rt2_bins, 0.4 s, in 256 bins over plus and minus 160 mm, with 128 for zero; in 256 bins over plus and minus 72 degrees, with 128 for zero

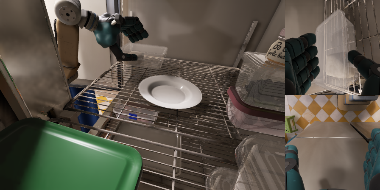R 290 -339 1436, 0 0 -100, 0 100 0, 156, tips 0 -96 181, 43 93 184, 14 93 184, -14 93 184, -43 93 184. L 638 323 1363, 64 60 -49, 0 -63 -78, 67, tips 0 48 180, 43 -45 183, 14 -45 183, -14 -45 183, -43 -45 183. Camera 810 -260 1515, -17 81 -55, 97 24 6

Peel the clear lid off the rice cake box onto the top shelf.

0 128 129 128 128 128 128 0 128 128 128 128 128 128 128 128 128 128 128 128 128 128 128 128 160 133 135 128 128 146 128 128 128 128 128 128 128 128 128 128 128 128 128 128 128
